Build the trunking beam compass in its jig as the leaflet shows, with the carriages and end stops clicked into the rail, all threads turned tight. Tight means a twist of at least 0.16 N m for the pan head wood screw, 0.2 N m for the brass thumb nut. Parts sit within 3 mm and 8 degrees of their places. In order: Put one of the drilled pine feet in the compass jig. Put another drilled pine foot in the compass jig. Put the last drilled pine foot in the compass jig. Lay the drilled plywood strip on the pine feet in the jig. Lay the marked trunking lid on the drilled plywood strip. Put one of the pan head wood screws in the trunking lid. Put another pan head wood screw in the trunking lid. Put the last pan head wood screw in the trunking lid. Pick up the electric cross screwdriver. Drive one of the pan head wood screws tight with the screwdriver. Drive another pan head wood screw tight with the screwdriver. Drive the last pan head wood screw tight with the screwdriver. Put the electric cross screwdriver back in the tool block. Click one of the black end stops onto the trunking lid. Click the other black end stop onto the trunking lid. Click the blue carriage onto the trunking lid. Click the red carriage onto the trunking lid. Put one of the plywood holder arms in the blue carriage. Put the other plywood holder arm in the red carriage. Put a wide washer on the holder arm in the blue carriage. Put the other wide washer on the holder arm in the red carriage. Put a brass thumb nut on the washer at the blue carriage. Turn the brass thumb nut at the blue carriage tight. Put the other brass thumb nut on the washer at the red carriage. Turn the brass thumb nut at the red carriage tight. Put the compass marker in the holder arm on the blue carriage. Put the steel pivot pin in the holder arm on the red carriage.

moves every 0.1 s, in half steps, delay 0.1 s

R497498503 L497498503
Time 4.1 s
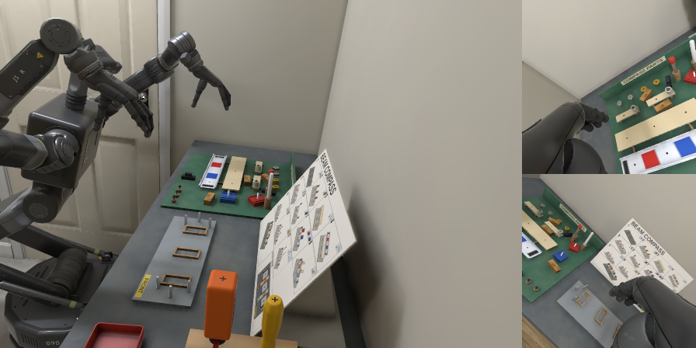C526 R425576451500600500599500512096t515488623i521606624m504606625r487607622l472604602e350581427 L464586562500600500401500488096t515512623i521394624m504394625r487393622l472396602e403570622

R496492501 L496492501
R492480502500500498500e494484500 L494478501500500498500e508502492
R490464502e487466497 L492462500e510496489
R490450502e483448498 L490448502e504482484
R492442502e486438502 L492442502e501474479
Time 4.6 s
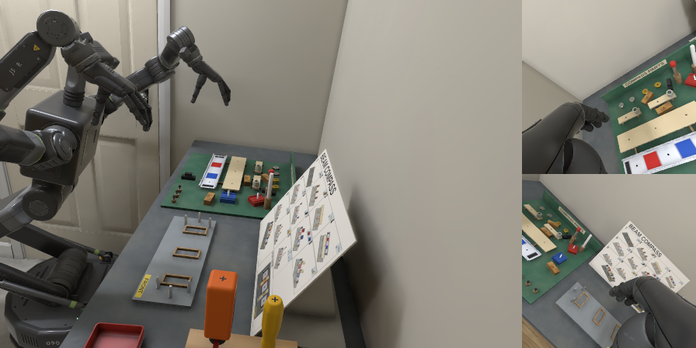C526 R424571451501600500599499512096t515488623i521606624m504606625r487607622l472604602e349578427 L463581562501600500401501488096t515512623i521394624m504394625r487393622l472396602e404570621

R496440501e486434503 L496440501e498472476
R500446502e486438502 L500448502e495468479
R500450502e486442502 L500452502e494466483
R499454502e487448499 L499456502e492468485
R499454502e487450499 L499456502e492468485
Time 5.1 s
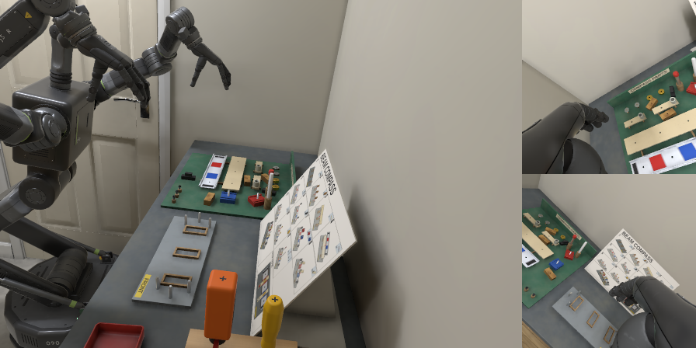C526 R423557451500600500599500512096t515488623i521606624m504606625r487607622l472604602e345561428 L463567561501600500401501488096t515512623i521394624m504394625r487393622l472396602e403562616

R499456502e489452499 L499458502e494468485
R500454502e490448501 L499456502e494468483
R500458502e491450498 L499458502e494468485
R500454502e492448500 L500456502e494468483
R501454504e494450500 L500456502e495468481
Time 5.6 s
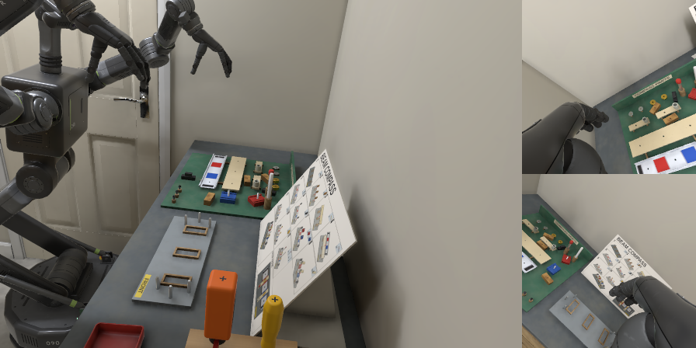C526 R424546451500600500599500512096t515488623i521606624m504606625r487607622l472604602e343547428 L463556562501600500401501488096t515512623i521394624m504394625r487393622l472396602e401553613

R501458504e496452499 L503462503e497474480
R503470503500500500500e497462495 L503474503e500482485
R502484501e499476494 L503486503e505496486
R502496501e501492496 L500496502500500500500e505506488
Re500502498
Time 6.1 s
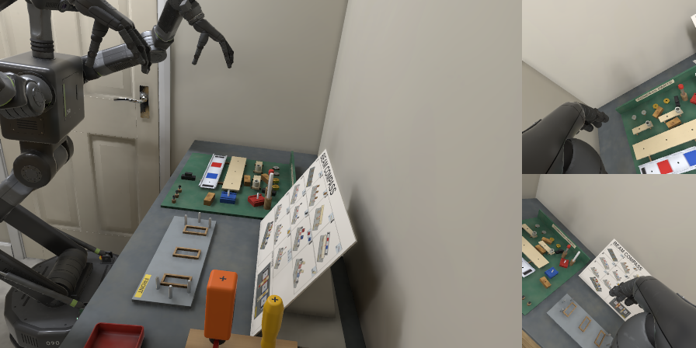C526 R425539451500600500599500512096t515488623i521606624m504606625r487607622l472604602e341536427 L464549562501600500401501488096t515512623i521394624m504394625r487393622l472396602e400548609

R499496502500500500500
L497496503500500500500
hold
L497496503
B502496496
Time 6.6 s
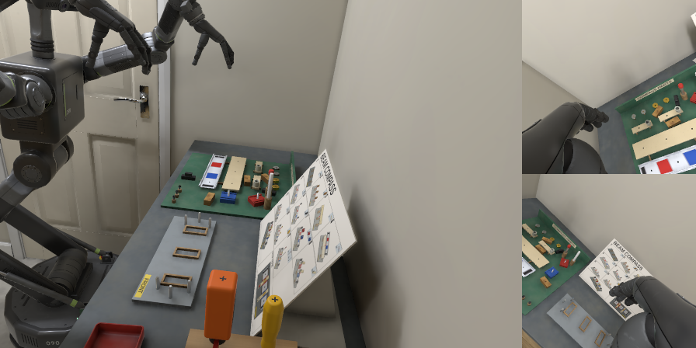C526 R425539451500600500599500512096t515488623i521606624m504606625r487607622l472604602e341536427 L464550562500600500401500488096t515512623i521394624m504394625r487393622l472396602e401549609

B505488490
B509478482
B512469476
B515461469
B518455463
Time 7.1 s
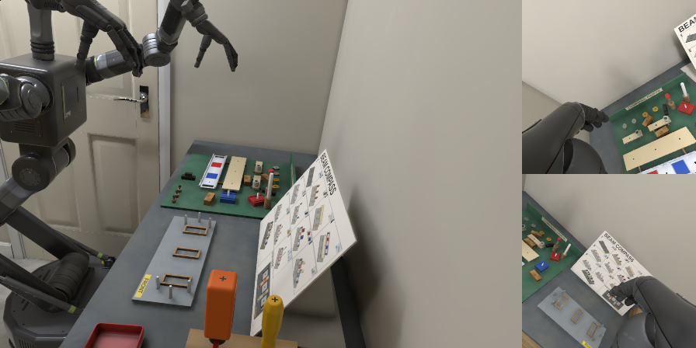C526 R424539437500600500600500507096t515488623i521606624m504606625r487607622l472604602e340536419 L469549545500600500400500493096t515512623i521394624m504394625r487393622l472396602e407549598

B520449458
R499496503 B521445455
B522441453
B522440452
B522440452
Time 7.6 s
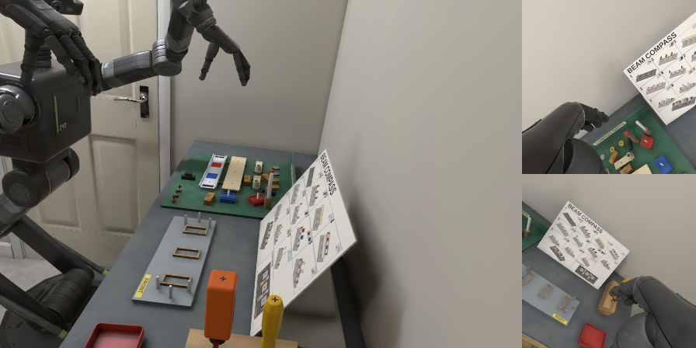C526 R418539396500600500600500491096t515488623i521606624m504606625r487607622l472604602e332536393 L479550495500600500400500509096t515512623i521394624m504394625r487393622l472396602e426549559

B522441452
B521444454
B519449458
B518455463
B515462470
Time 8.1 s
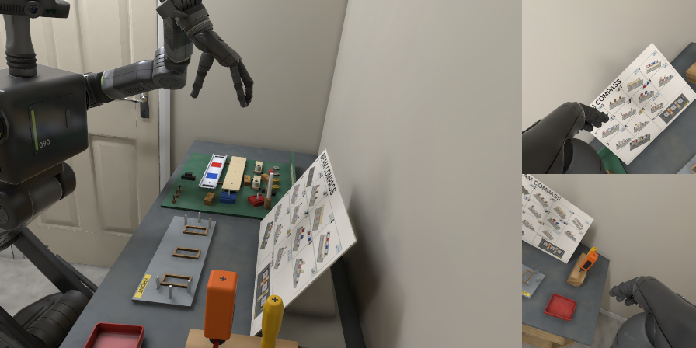C526 R404539354500600500597500475096t515488623i521606624m504606625r487607622l472604602e319536365 L481550443500600500403500525096t515512623i521394624m504394625r487393622l472396602e439549514

B512470476
B509478482
B505488489
hold
hold
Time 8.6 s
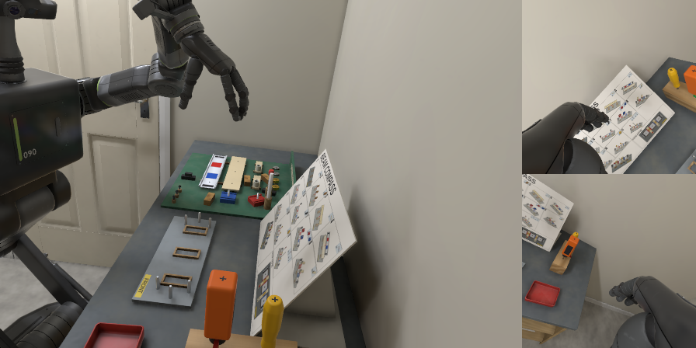C526 R396539338500600500595500468096t515488623i521606624m504606625r487607622l472604602e311535353 L479550421500600500405500532096t515512623i521394624m504394625r487393622l472396602e443549492

hold
hold
hold
hold
hold
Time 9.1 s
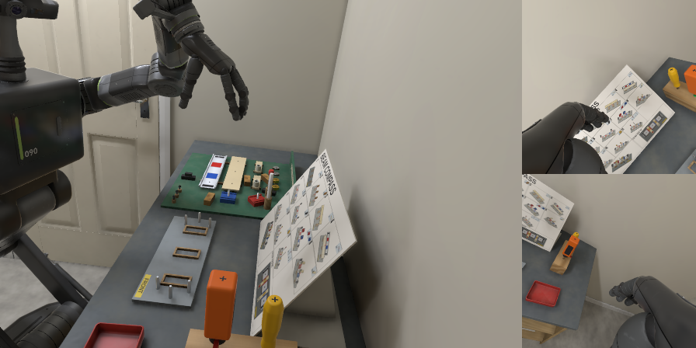C526 R396539338500600500595500468096t515488623i521606624m504606625r487607622l472604602e311536353 L479550421500600500405500532096t515512623i521394624m504394625r487393622l472396602e442549491

hold
hold
hold
E501500
E514507
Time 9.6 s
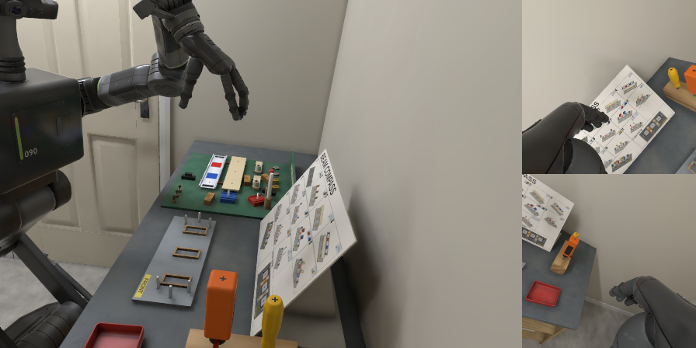C526 R396539339500600500595500468096t515488623i521606624m504606625r487607622l472604602e311536353 L479549422500600500405500532096t515512623i521394624m504394625r487393622l472396602e442549491

E541519
E576535
E606549
E620556
E615554
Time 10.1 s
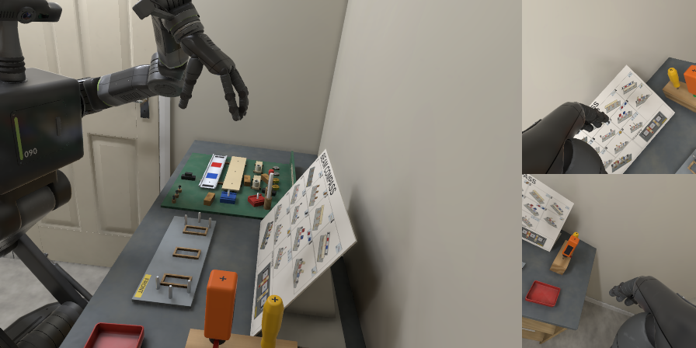C526 R396539338500600500595500468096t515488623i521606624m504606625r487607622l472604602e311536353 L479549421500600500405500532096t515512623i521394624m504394625r487393622l472396602e442549491

E591542
hold
hold
hold
hold
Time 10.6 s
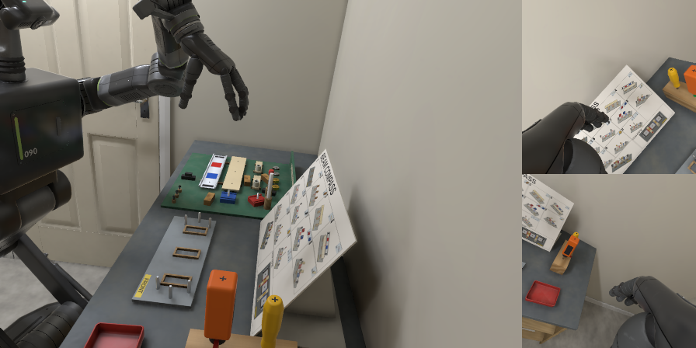C526 R396539338500600500595500468096t515488623i521606624m504606625r487607622l472604602e311536353 L479549421500600500405500532096t515512623i521394624m504394625r487393622l472396602e442549491

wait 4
R496498500
R492500494502500498500
R486504484504502496500
R480510476506502496500e484524492
R474514470508502494500e480530490
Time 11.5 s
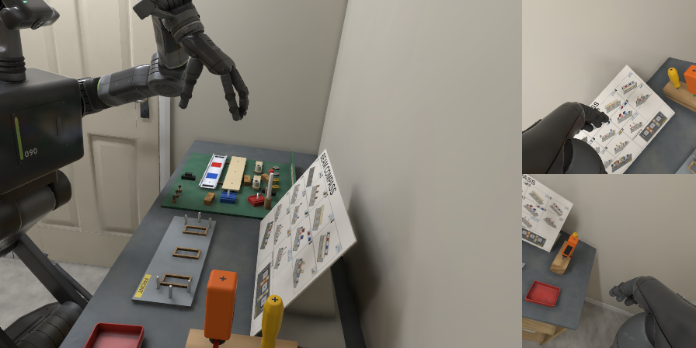C526 R395540336502600502595499468096t515488623i521606624m504606625r487607622l472604602e309539351 L479549422500600500405500532096t515512623i521394624m504394625r487393622l472396602e442549491

R472518464510502492500e478540488
R470526460512502492500e482550482
R472534458514500492500e486558480
R476542460516498490500e488564478
R484550462516494490500e494568478
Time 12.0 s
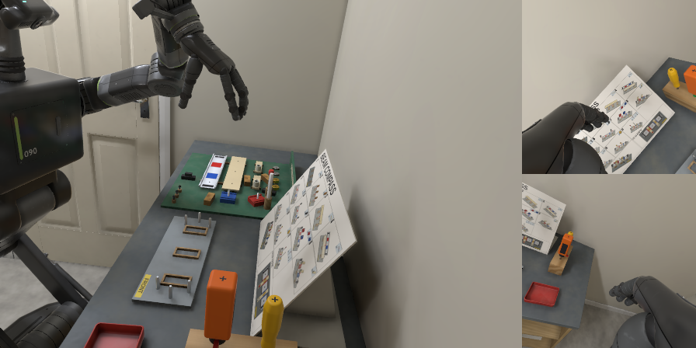C526 R388546327508599511594496466096t515488623i521606624m504606625r487607622l472604602e305548348 L479549421500600500405500532096t515512623i521394624m504394625r487393622l472396602e442549491

R496552466516492490500e504568478
R508558472516488490500e516572476
R522558482514484490500
R536556492514482490500e538566474
R550552504512478492500e550560476
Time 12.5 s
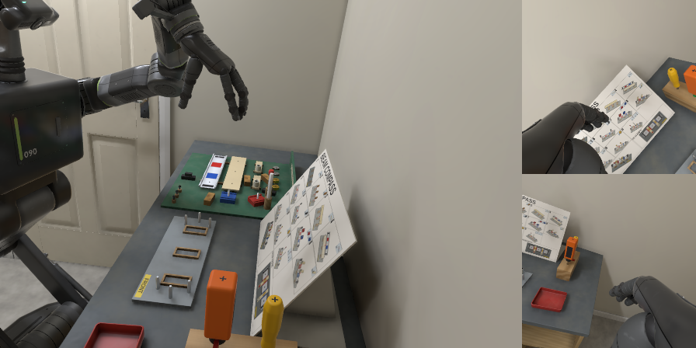C526 R388560319516595526596491474096t515488623i521606624m504606625r487607622l472604602e307567342 L479549421500600500405500532096t515512623i521394624m504394625r487393622l472396602e442549491

R562546514508474494500e562554478
R574542524504470494500e572544480 Le496498498
R584532534500468494500e576532484
R594522546496466494500e588520486
R598514554490464496500e590508492
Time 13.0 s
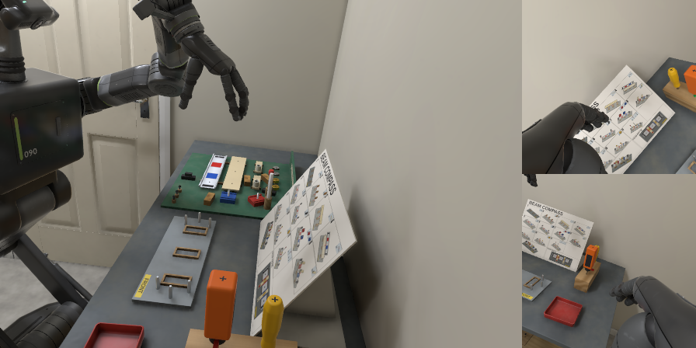C526 R404572322515592536599486495096t515488623i521606624m504606625r487607622l472604602e323579337 L479550421500600500405500532096t515512623i521394624m504394625r487393622l472396602e443549491

R590508556486466498500e584490496
R586502560482466500500e578480502
R580494560480468500500e578474506
R572488558478470500500e572468510
R562486556476474500500e564466512
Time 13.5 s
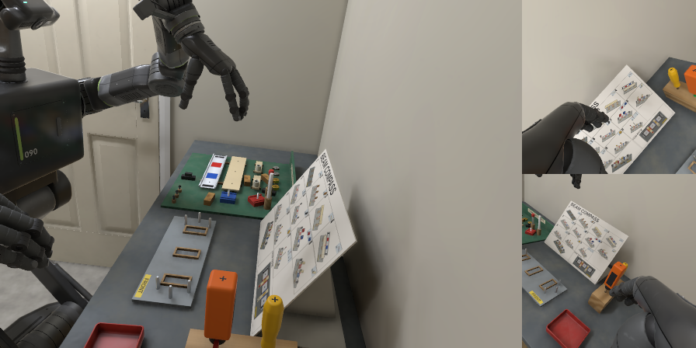C526 R430574337504596526594488531096t515488623i521606624m504606625r487607622l472604602e350575337 L479550421500600500405500532096t515512623i521394624m504394625r487393622l472396602e442549491

R552482550476478500500e552464514
R542480544478480500500e544462514
R534480538480484500500e534462514 Le498500498
R526482532482486500500e526468514
R520484524484490500500e522474512
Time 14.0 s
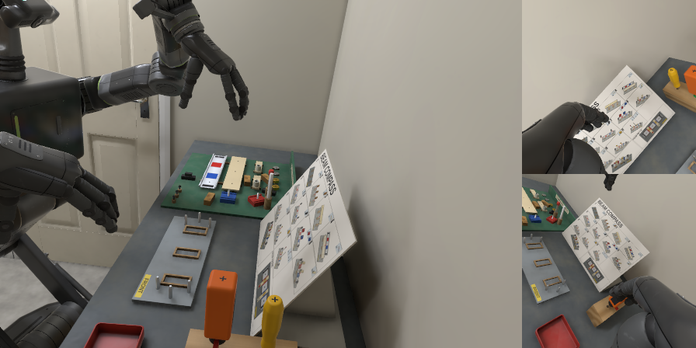C526 R442571347500600509588496548096t515488623i521606624m504606625r487607622l472604602e359567339 L479549421500600500405500532096t515512623i521394624m504394625r487393622l472396602e442548492

R514486518488492498500e514480508
R506492512
R502494508498498500500
hold
hold
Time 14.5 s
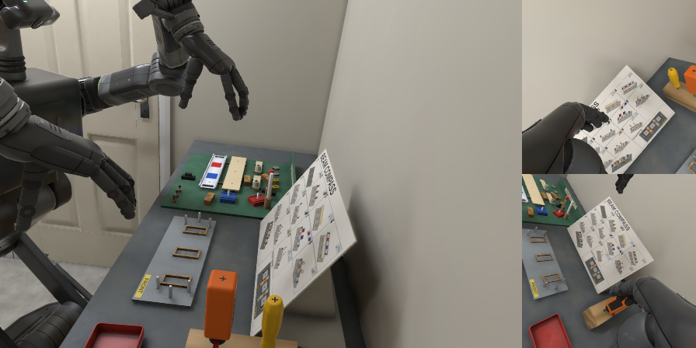C526 R445569350500600500584500554096t515488623i521606624m504606625r487607622l472604602e363562341 L479549421500600500405500532096t515512623i521394624m504394625r487393622l472396602e442549491

R498496502
hold
hold
hold
R496496504
hold
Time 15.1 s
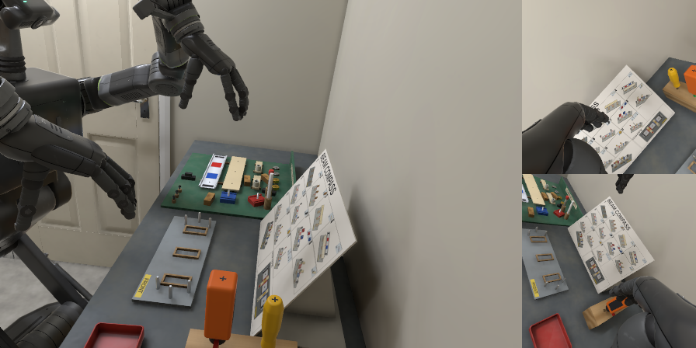C526 R445568350500600500584500554096t515488623i521606624m504606625r487607622l472604602e363562341 L479549421500600500405500532096t515512623i521394624m504394625r487393622l472396602e442549491

hold
R498496504
hold
Li501500500r500511501l500502501
Li502500500m501500500r500542494l502524507
Li502500500m502500500r502564467l506554496
Lr503551448l507561468
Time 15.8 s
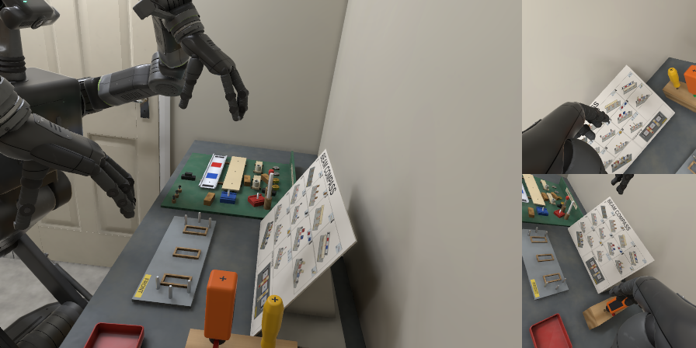C526 R445568350500600500584500554096t515488623i521606624m504606625r487607622l472604602e363562341 L479549421500600500405500532096t515512623i522395624m505394625r487422620l473410608e442549491

Lr502524456l504538454
Lr501504479l502511463
Ll500500484
Li501502501r500499495l501500494
L502502516500502500500t500494501i501509501m500506500
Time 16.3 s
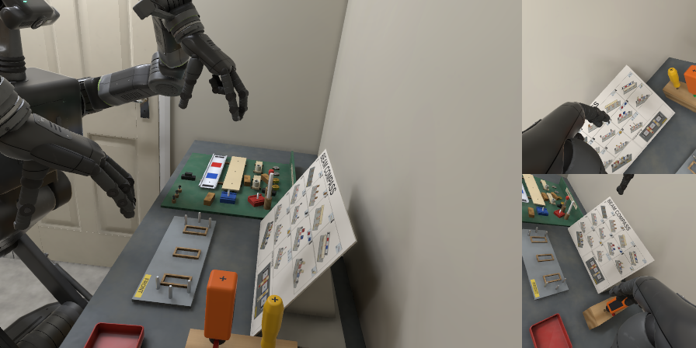C526 R445568350500600500584500554096t515488623i521606624m504606625r487607622l472604602e363562341 L479549421500600500405500532096t515512623i523395624m506394625r490461569l479461561e442549491

L508508538500504500500t500489501i500514501m500512500e518508540
L518516564500508500500t500489501i500512500m500512500e530512570
L526524586500512500500t500488500i500504500m500512500e532506602
L530528598500514500500t500494500i500504500m500505500e530516610
L530530602500512502500t500495500m500505500e524530604
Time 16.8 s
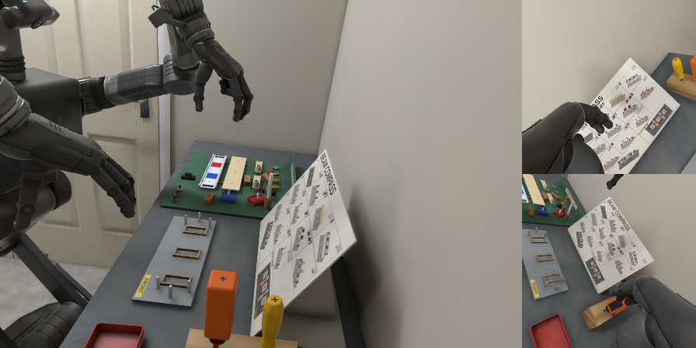C526 R445568350500600500584500554096t515488623i521606624m504606625r487607622l472604602e363562341 L484554435501600500407501538074t515498624i524409626m506409625r490460566l479461559e448550505

L530528600498514502500t500495500i500504500e518538598
L530530600500514500500t500487500i500506500m500506499r500500497l500499498
L530530604500514500500t500496500i500501500m500502500r500500499l500499500
L530528604500514500500t500503500i500499500m500499500r500500501l500500501
L532530606500514502500
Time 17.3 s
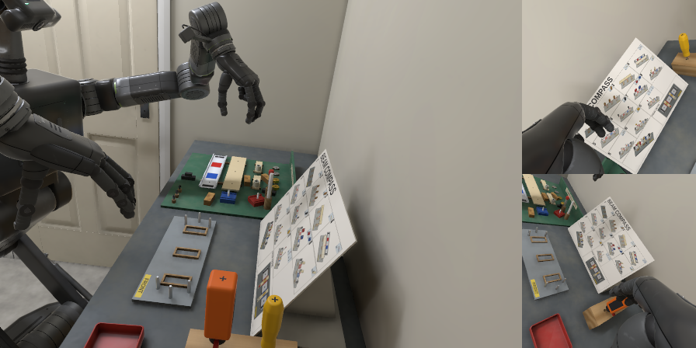C526 R445568350500600500584500554096t515488623i521606624m504606625r487607622l472604602e363563341 L492562460501600500413501549059t515488624i524414626m506414625r490460565l479460558e453560531

L532532604500514500500r500500501
L530530600500514500500
L530530602500514500500
L530530602500514500500e478526566
L530532604500514500500e476524562
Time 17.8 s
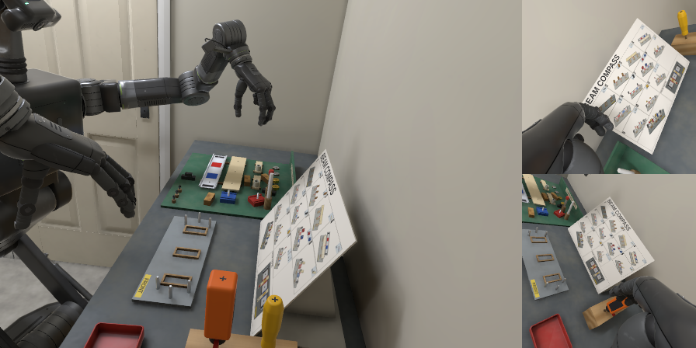C526 R445568350500600500584500554096t515488623i521606624m504606625r487607622l472604602e363563341 L501570486500600500420501559066t515494624i524413626m506412625r490460566l479461560e450570551

L530530602500514500500e476520554
L532532602500514500500e476518550
L532530602500514500500
L530530600500512500500
L530528600500512500500
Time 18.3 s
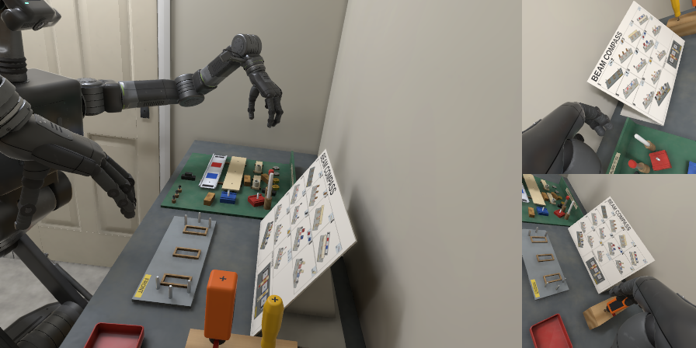C526 R445568350500600500584500554096t515488623i521606624m504606625r487607622l472604602e363563341 L510579514500600500428500570067t515494624i524413626m506412625r490460566l479461560e442576567

L530530602500514500500
L530532600500514500500
L528536596500514500500
L524552584502514500500
L520574566502514500500
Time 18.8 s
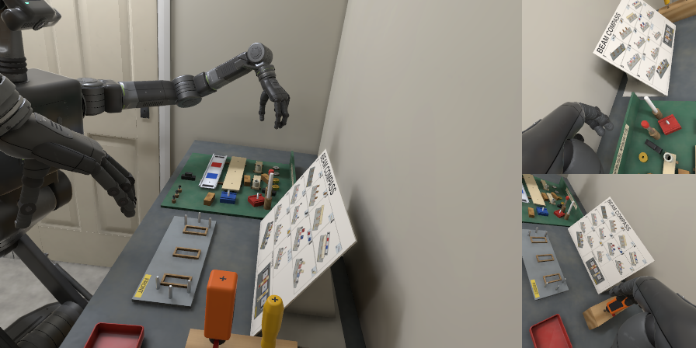C526 R445568350500600500584500554096t515488623i521606624m504606625r487607622l472604602e363563341 L518588537500600499437500577067t515494624i524413626m506412625r490460566l479461560e440578571

L512592542502514498500
L504602520500514498500
L498604506500514498500
L498602498500514500500
L498594498500512500500
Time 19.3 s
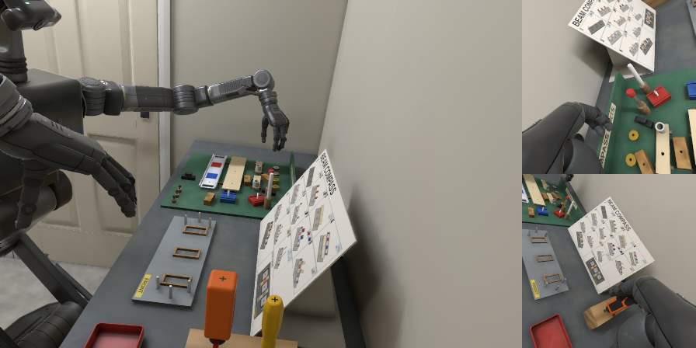C526 R445568350500600500584500554096t515488623i521606624m504606625r487607622l472604602e363563341 L520613545500600500447500585067t515494624i524413626m506412625r490460566l479461560e438587573

L498582498500510500500
L498564500500506500500
L498544500500504500500
L496526500
hold
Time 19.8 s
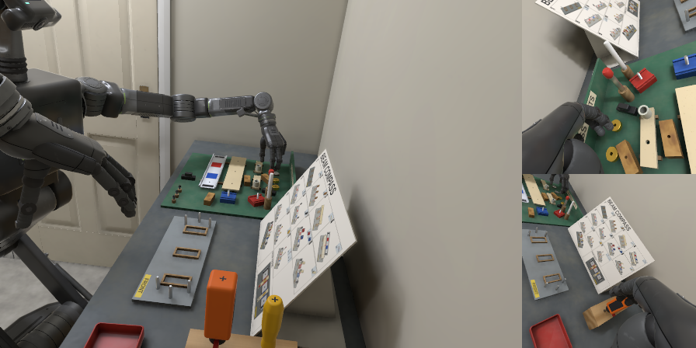C526 R445568350500600500584500554096t515488623i521606624m504606625r487607622l472604602e363563341 L520631545499600500453500588067t515494624i524413626m506412625r490460566l479461560e437595573

L498500500
hold
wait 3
L496496498
L496494498
L496494500
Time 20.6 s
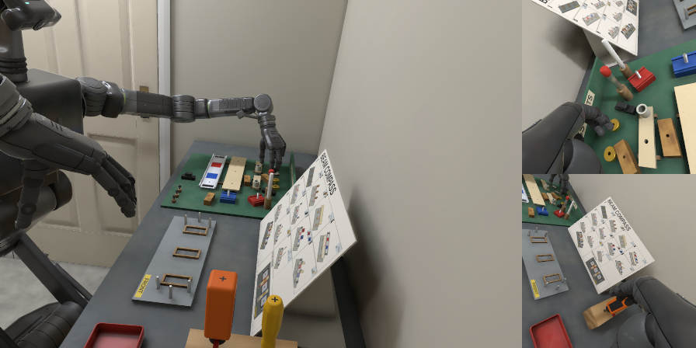C526 R445568350500600500584500554096t515488623i521606624m504606625r487607622l472604602e363563341 L520631545500600500453500588067t515494624i524413626m506412625r490460566l479461560e436595573

hold
hold
L498500500
L500514498
L504528498
L506540498
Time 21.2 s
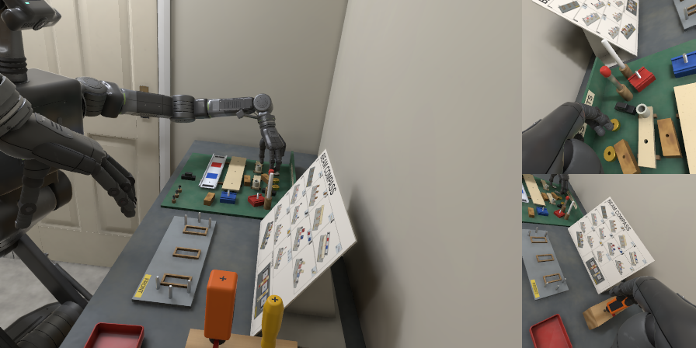C526 R445568350500600500584500554096t515488623i521606624m504606625r487607622l472604602e363563341 L520632545500600500453500588067t515494624i524413626m506412625r490460566l479461560e436596573

L504540498500498498500
L500534498
L498524500
L498512500
hold
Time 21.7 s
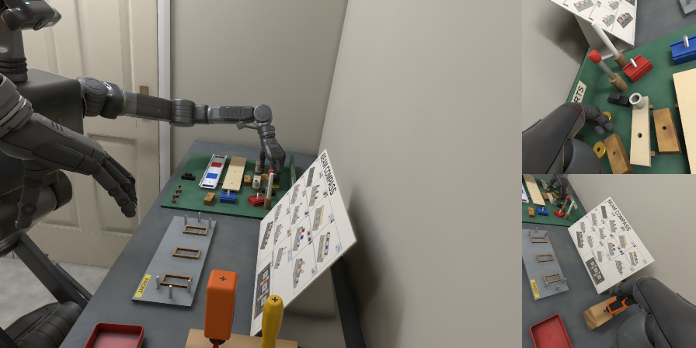C526 R445568350500600500584500554096t515488623i521606624m504606625r487607622l472604602e363563341 L521642544500600500452500588067t515494624i524413626m506412625r490460566l479461560e436599572

hold
hold
Lt500495500i500504500m500505500
hold
Lt500495500i500504500m500505500
Lt500495500i500504500m500505500
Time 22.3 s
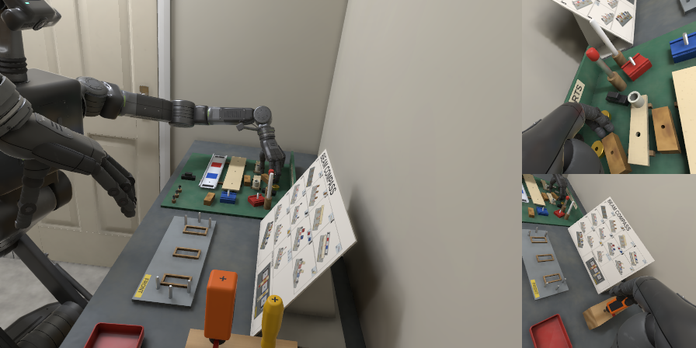C526 R445568350500600500584500554096t515488623i521606624m504606625r487607622l472604602e363563341 L521642544500600500452500588059t515490624i524416626m506416625r490460566l479461560e436600571

Li500505500m500505500
Lt500496500i500505500m500505500
Lt500501500i500505500m501500500
Lt500499500i500501500m501500500
Lt500490499i500504499m500504499r500500498l500500499
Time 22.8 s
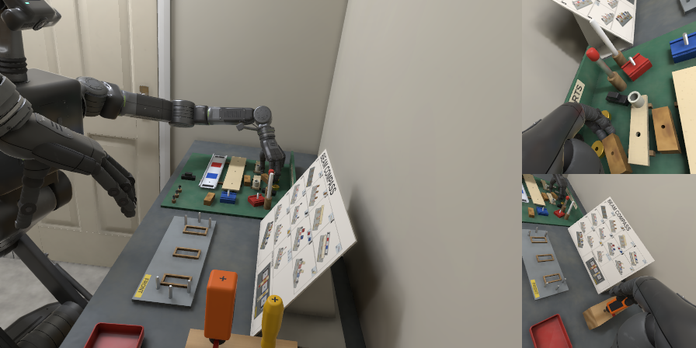C526 R445568350500600500584500554096t515488623i521606624m504606625r487607622l472604602e363563341 L521642544500600500452500588052t515488624i524421626m507420625r490460566l479461560e436600571

Lt501480497i499507499m500509498r500500497l501500497
Lt502476496i499511499m499511498r500500497
Li499511499r500500497l501499497
L498494500t502476496i499513498m500513497r500500497l501500497
L498488500r500500497
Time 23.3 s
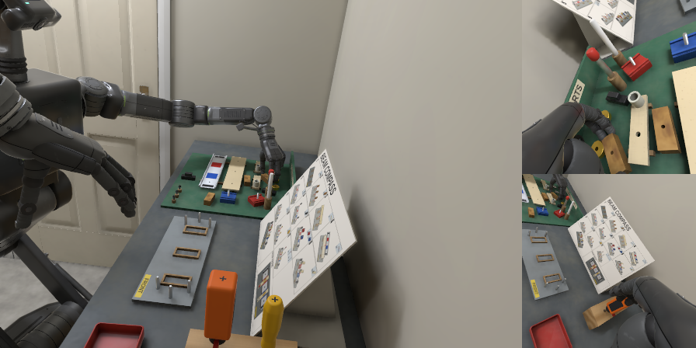C526 R445568350500600500584500554096t515488623i521606624m504606625r487607622l472604602e363563341 L521642544500600500452500588049t515485624i524421626m506421625r490460563l479460556e436600571

L498476500r500500497l500500498e502484502
L498458500
L498436500500496500500m499512497r500499497l500500498
L496414498500490500500
L490402484500484500500l500499498
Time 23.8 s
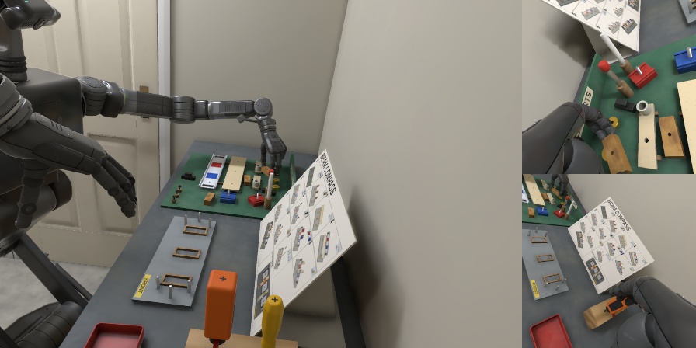C526 R445568350500600500584500554096t515488623i521606624m504606625r487607622l472604602e363562341 L522633544500600500450500587048t515486624i524422625m507422625r490460558l479460553e437596572

L476408460500482500500
L462432436500482500500r499499499
L452464416500482500500
L448486406500482500500
L444496400500482502500r500499499l500499499e490502510
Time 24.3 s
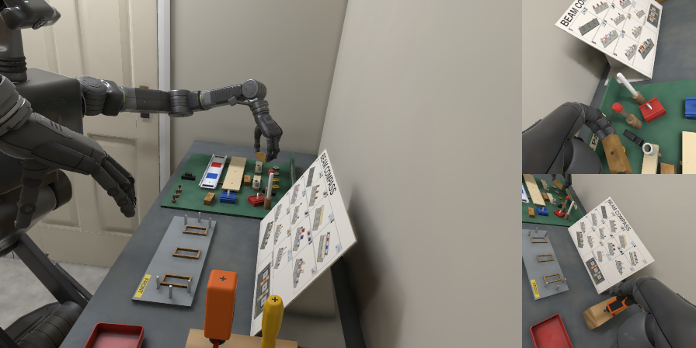C526 R445568350500600500584500554096t515488623i521606624m504606625r487607622l472604602e363562341 L514616530501600500437500578048t515485624i524422625m506422625r490459557l478459552e433592578

L444498400500482502500e496500504
L444498402498482500500
L444498402498482500500
L444498402498482500500
L446498400500482502500
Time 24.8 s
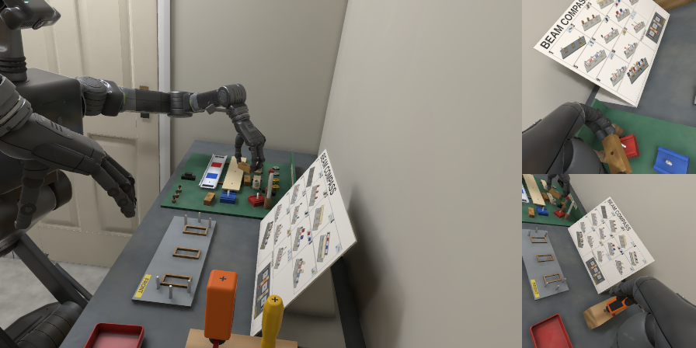C526 R445568350500600500584500554096t515488623i521606624m504606625r487607622l472604602e363562341 L499616505500600500426500567048t515485624i524422625m506422625r490458556l478458551e433593578

L446498400500482502500
L448496400500482500500
L450498400500482500500
L456498398500482500500
L460498394500482500500e546502408
